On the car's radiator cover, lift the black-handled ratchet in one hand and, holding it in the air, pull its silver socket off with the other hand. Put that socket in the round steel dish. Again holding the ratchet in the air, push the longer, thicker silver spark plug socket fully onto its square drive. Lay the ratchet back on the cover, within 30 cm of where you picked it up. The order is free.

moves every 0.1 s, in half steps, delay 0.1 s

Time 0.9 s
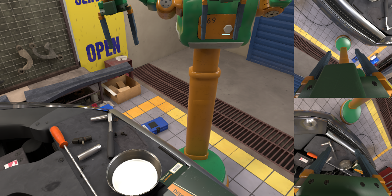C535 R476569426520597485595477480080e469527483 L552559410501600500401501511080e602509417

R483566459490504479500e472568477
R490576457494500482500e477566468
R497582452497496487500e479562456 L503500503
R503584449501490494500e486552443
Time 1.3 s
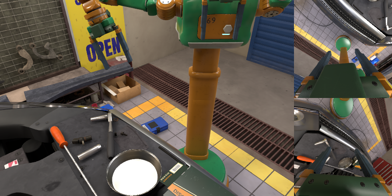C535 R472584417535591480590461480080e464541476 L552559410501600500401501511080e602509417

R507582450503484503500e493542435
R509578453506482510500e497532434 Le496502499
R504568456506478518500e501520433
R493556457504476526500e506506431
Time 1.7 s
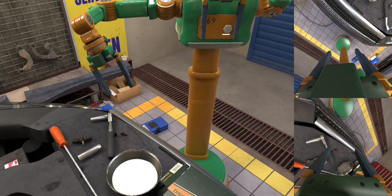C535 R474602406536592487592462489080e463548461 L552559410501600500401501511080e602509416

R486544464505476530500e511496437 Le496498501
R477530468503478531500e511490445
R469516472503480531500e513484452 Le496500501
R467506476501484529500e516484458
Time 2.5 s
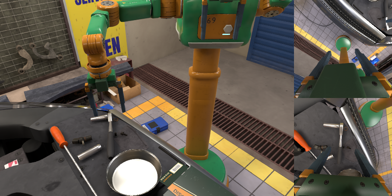C535 R463611394501600499599499513080e467543445 L552559410501600500401501511080e602508417

R500498500500500502500
hold
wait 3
R503498503
R505498505
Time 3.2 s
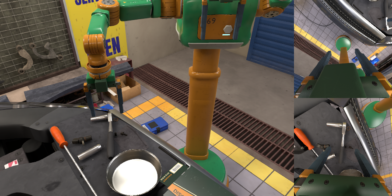C535 R462611394500600499599500514080e468543444 L552559410501600500401501511080e602509417

hold
hold
R503500503500500500472 L502502500500500502494
R501512502 L499506498498500508500
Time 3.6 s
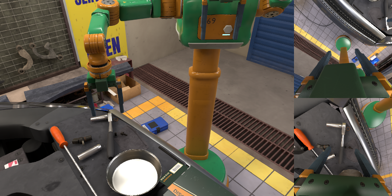C535 R463611394500600499599500514080e467543445 L552559410501600500401501511080e602509417

R502528500500500500460 L491512494498500516494
R502548500500500500478 L482524490498498528500
R500560498 L475532484497498540494
R500558500 L470534481495498546500
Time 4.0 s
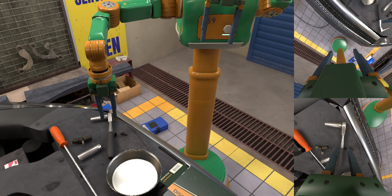C535 R462619394500600499599500514030e468547443 L549563408485599498402485510063e610512413

R502550500 L468534478495498548494
R501540502 L470534481495498548500
R501532502 L470534481495498548494
R501520502500500500500 L470532481497498549500
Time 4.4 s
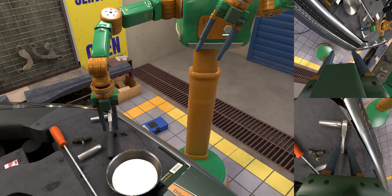C535 R462629393500600499599500513030e470551441 L542571403452587495413452510051e623522409

R501512502500500500470 L470530479497500549495
L472530479495498548500e536558494
L476528480496498544500
L486518491498500528500
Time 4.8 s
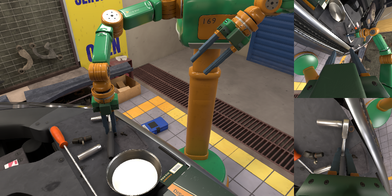C535 R462631393500600499599500514013e470551440 L535578398424565492435425511046e631535408

hold
hold
hold
hold
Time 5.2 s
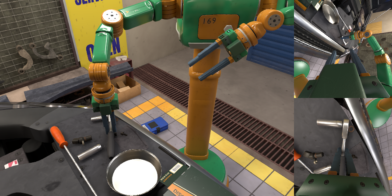C535 R462631393500600499599500514012e470551440 L534579397419559492441420512046e632537408

hold
hold
hold
L503500505
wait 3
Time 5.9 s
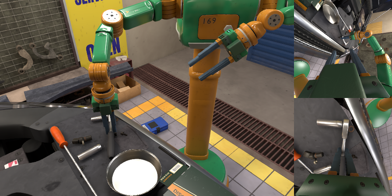C535 R462631393500600499599500513012e470551440 L534579397419559492441420512046e632537408

R501484502 L498504500500500508500
R501466502 L493508496498500516500
R506442499 L488516491498498526500
R511424498 L483520486498498536500
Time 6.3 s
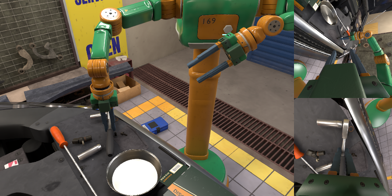C535 R462625393500600499599500513012e469549442 L531581396414549491450414512046e633543408

R527424488500502502500 L481524483496498542500
R548434478 L481526483496500544500
R569446469500500502500e520472468 L482526481498500543500
R581454461 L484524482499498541500
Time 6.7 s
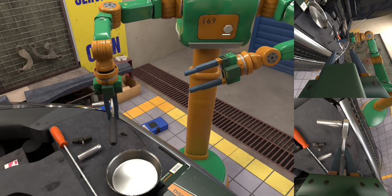C535 R471611389498600499599502512012e470543439 L526587392402520491479403514046e632559409

R585454460500500502500 L489518487497498530500
R590454459498502501500 L495512495497498520500
R590458459 L500506500500498510500
R589458461498500500500 L501500502
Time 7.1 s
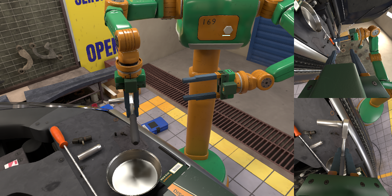C535 R489602379497600499599503511012e478538429 L524590390401503490495401515046e629567409

R589458461498500501500 L501498502
R589460463
R587468471498502500500
R580476482e558486470
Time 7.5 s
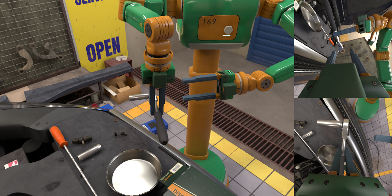C535 R507594371495600499599505510012e492535420 L524590390401503490495401515046e628567409

R561484494498500500500
R540492503
R519498506
R505498505
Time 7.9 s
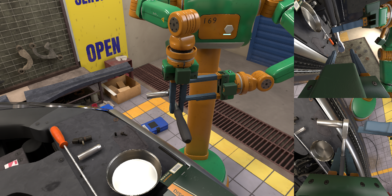C535 R516593370495600498599505510012e497534418 L525590390401503490495401515046e628566409

hold
hold
hold
hold
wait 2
